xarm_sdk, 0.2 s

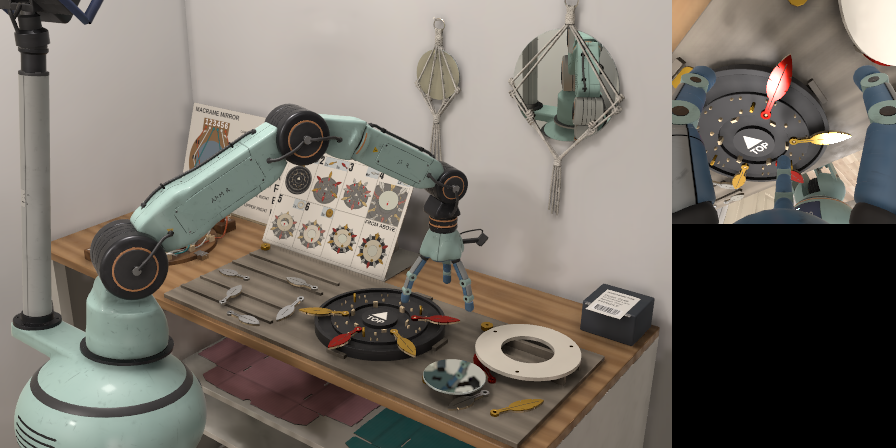R 550 -284 110, -1 0 -100, -93 -38 1, 140, tips 0 -77 148, 68 39 148, -68 39 148. Base. Camera -853 -1163 950, 71 59 -38, 63 -77 -2
arm.set_servo_cartesian([550.2, -284.1, 110.4, 179.6, 0.1, -67.9])
arm.set_gripper_position(835)
arm.move_thumb(0.0, -77.1, 148.2)
arm.move_index(67.7, 39.2, 147.8)
arm.move_middle(-67.7, 38.9, 147.8)
base.move(0.0, 0.0, 0.0)

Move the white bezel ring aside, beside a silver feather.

arm.set_gripper_position(850)
arm.move_thumb(0.0, -81.9, 146.8)
arm.move_index(70.1, 40.6, 147.1)
arm.move_middle(-71.5, 40.7, 146.7)
base.move(0.0, -0.1, 0.0)
